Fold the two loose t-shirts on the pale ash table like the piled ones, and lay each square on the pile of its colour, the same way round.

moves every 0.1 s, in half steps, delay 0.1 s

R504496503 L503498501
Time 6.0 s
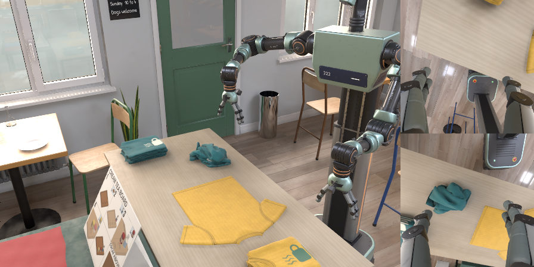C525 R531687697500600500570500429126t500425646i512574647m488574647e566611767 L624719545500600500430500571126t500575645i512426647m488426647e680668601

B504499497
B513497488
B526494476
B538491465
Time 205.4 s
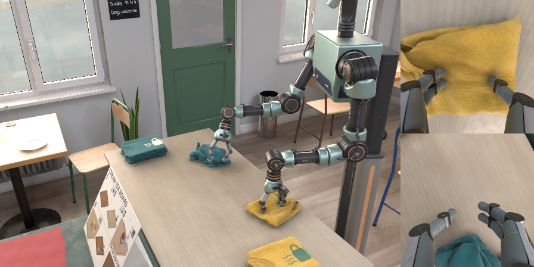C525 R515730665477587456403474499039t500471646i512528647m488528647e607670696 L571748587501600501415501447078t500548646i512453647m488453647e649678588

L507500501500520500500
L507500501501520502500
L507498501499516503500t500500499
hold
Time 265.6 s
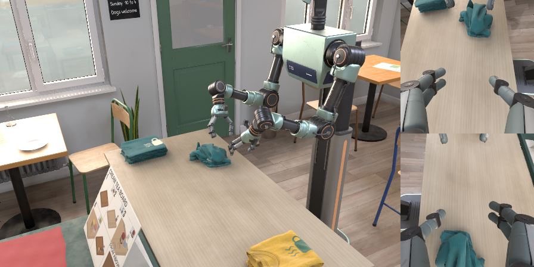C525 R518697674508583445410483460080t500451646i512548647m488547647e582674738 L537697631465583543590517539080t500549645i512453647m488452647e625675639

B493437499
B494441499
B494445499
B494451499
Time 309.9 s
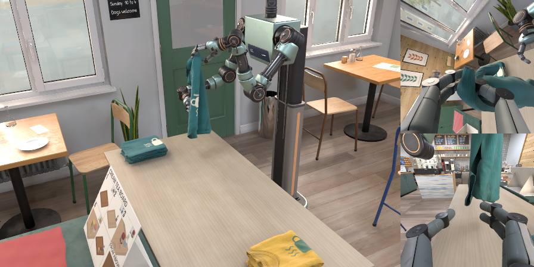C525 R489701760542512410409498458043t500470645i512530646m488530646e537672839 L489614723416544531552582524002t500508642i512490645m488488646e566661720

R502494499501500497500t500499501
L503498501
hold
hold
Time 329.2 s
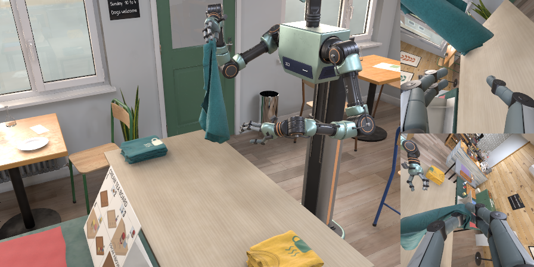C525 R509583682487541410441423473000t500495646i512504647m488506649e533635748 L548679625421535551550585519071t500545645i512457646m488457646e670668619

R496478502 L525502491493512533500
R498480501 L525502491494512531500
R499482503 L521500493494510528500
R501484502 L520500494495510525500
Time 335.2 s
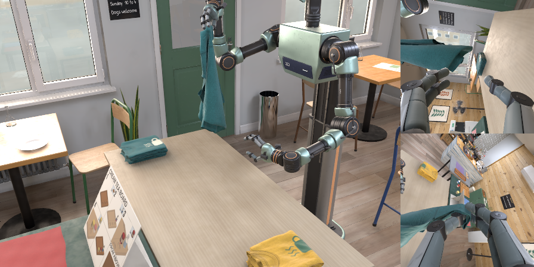C525 R505568681481539410448418476000t500495646i512504647m488506649e529623743 L548701638432502573506600502064t500541645i512460647m488460646e653675633

R497480499498504505500 L483544536498512505500t500500501i500501500
R499482498498502505500 L484542533497510506500t500496500i500503500m500503500
R500482500498502505500 L486538530497508506500t500499500i500502500m500502500
R501484502500502504500 L488532529497508504500t500496500i500503500m500503500
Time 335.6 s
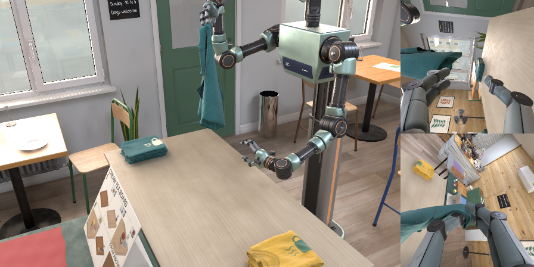C525 R504564680478537410450416478000t500495646i512504647m488506649e529620741 L544710645438500578501600501060t500539645i512462647m488462646e643675636

R501486502500502504500 L492526523497508504500t500501500i500501500m500500501
R503490501499500503500 L496514514t500501500
Li500499500
hold
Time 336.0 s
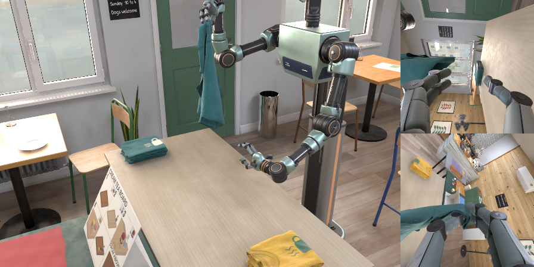C525 R504563680477537410452415478000t500495646i512504647m488506649e529619740 L543714648440500580500600500060t500539645i512463647m488462647e638675637

hold
hold
L501498502
hold
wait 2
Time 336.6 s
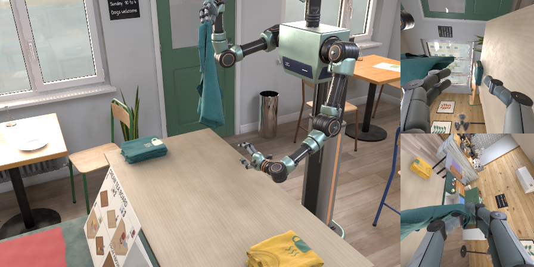C525 R504563680477537410452415478000t500495646i512504647m488506649e529619740 L543714648440500580500600500060t500539645i512462647m488462647e638675637

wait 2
R505500497 L507488496494500506500
R507502492499498498500 L514478493489498513500t500499500i500501500m500501499
R509502486 L519470490485498519500t500496500i500503500m500503499
R510502485497496499500 L521466489482498521500t500498500i500502500m500502500
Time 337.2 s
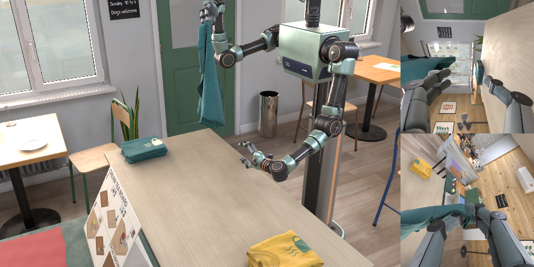C525 R505563679478536410451415478000t500495646i512504647m488506649e529620739 L544711647440501580494600495059t500539645i512462647m488462647e642676637

R511504483497496499500 L519462485478496523500t500496500i500503500m500503500
R511504483497496499500 L521460484477496526500t500499500i500501500m500501500
R513504482499496498500 L522456486476496528500m500501500
R513504482499496498500 L523456488476498528500
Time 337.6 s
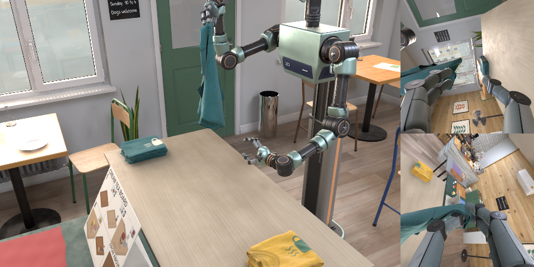C525 R506564675480535409451415478000t500495646i512504647m488506649e531621736 L548704644438503578478595479054t500535645i512465647m488465647e651676635

R511504483497496499500 L519462490479498525500i500501500m500501500
R507502487497498499500 L513468491483498520500
R506502490497498499500 L511472494486498516500
R507502492499498498500 L509472495486498516500
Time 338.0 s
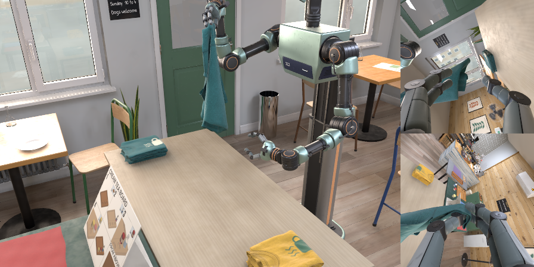C525 R508565671483534408451416478000t500495646i512504647m488506649e533623733 L551696641436503577463586466053t500536645i512465647m488465647e657675633

R509502491499496498500 L509474495486498516500t500496500i500503500m500503500
R509500491 L509474495486498516500t500499500i500501500m500501500
R508502489497498499500 L511472494486498516500t500496500i500503500m500503500
R509502491497498499500 L510472497486498516500t500499500i500501500m500501500
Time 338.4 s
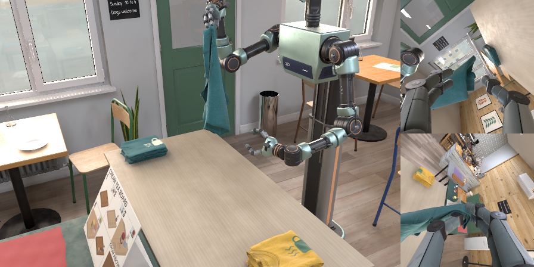C525 R509566669485534407451416477000t500495646i512504647m488506649e534624730 L553691640434504575454578456050t500534645i512467647m488467647e662674632

R509502491 L507472496486498516500t500500501
R507502492500498500500 L505472497486498516500t500501500
R506502490499496498500 L505470497484498517500
R507502492 L505472497484498517500i500501500m500501500
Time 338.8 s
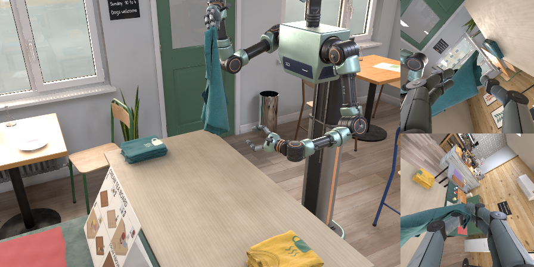C525 R510567666487533407450416477000t500495646i512504647m488506649e535625728 L554686639433504574446567448049t500533646i512467647m488467647e665673630

R509502491497498499500 L506472499484498517500
R509500491498498501500 L504472500486498516500
R509500491 L503470501486498516500
R507500492499498498500 L502470499484498517500t500499500
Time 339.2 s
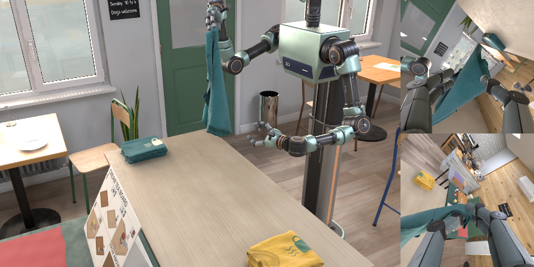C525 R511568664489532406450416477000t500495646i512504646m488506649e537625726 L555680638431504573440554441048t500533645i512468647m488468647e668672627

R507502492499498498500 L502472499484498517500
R507502492497496499500 L500474500486498516500
R507502492 L501472502486498516500
R507502492499498498500 L501470502486500516500t500499500i500501500m500501500
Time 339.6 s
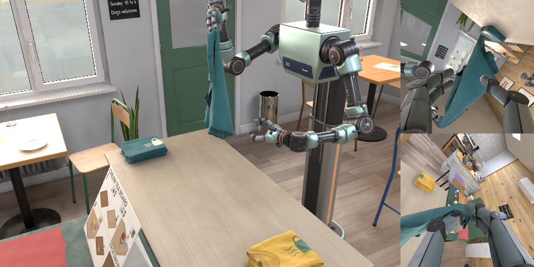C525 R513569661491531405450416477000t500495646i512504646m488506649e538626725 L554675638430503571435539435048t500533645i512468647m488468647e670671626

R508502489499498498500 L501464502482498521500
R510504485497496499500 L498458501479496525500
R510504485497496499500 L498456501477498526500t500499500i500501500m500501500
R510504485499496498500 L498458501479498525500
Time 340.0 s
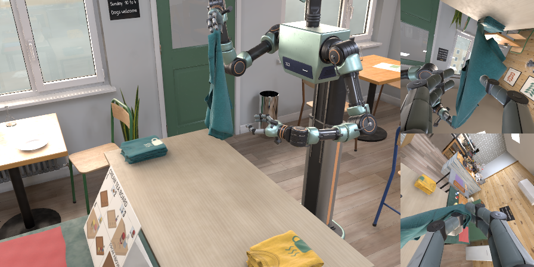C525 R514570658493530405450417477000t500495646i512504646m488506649e541627722 L554667637428502570432520430046t500532646i512469647m488469647e671669623

R508502489499498498500 L498464501482498521500i500501500m500501500
R506502490497498499500 L497468504484498517500
L499480503490498512500
hold
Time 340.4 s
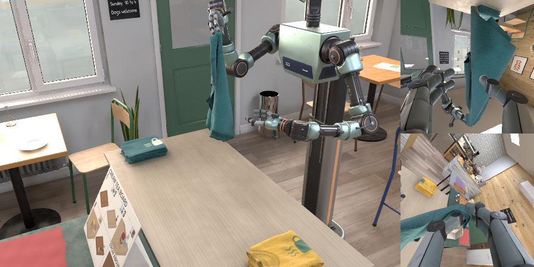C525 R515570655495530405449417477000t500495646i512504646m488506649e542628720 L553661637428500569431503428045t500532646i512469647m488470647e671668621

R503496505 L502498504
hold
hold
hold
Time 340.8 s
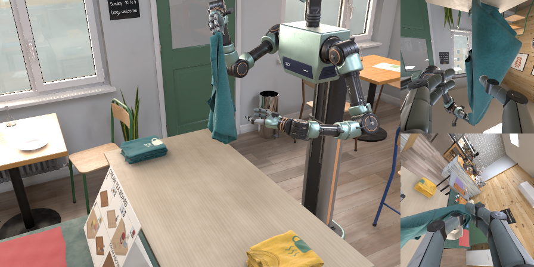C525 R515570655495529405449417477000t500495646i512504646m488506649e542628720 L553660637427500569431500427045t500532646i512470647m488470647e672668621

hold
hold
hold
hold
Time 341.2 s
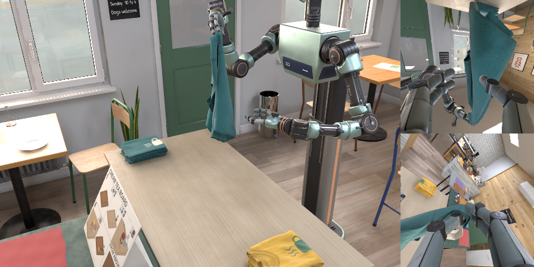C525 R515570655495529405449417477000t500495646i512504646m488506649e542628720 L553660637427500569431500427045t500532646i512470647m488470647e672668621

hold
hold
hold
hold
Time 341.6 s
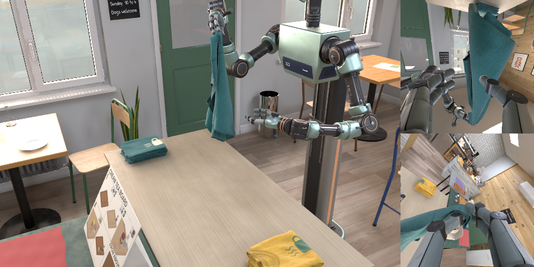C525 R515570655495529405449417477000t500495646i512504646m488506649e542628720 L553660637427500569431500427045t500532646i512470647m488470647e672668621

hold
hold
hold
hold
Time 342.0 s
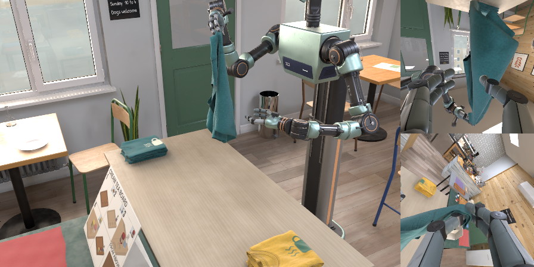C525 R515570655495529405449417477000t500495646i512504646m488506649e542628720 L553660637427500569431500427045t500532646i512470647m488470647e672668621

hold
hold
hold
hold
